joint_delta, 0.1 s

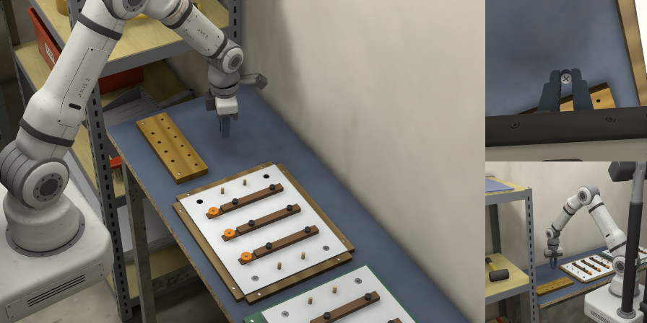R joints -9 33 109 1 38 32, 559 81 75, -1 1 -100, -40 -91 0, 13. Torso joints 544. Base. Camera -238 -1203 1344, 41 62 -67, 84 -55 0

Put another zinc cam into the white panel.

R581510483495506511487 B500500500
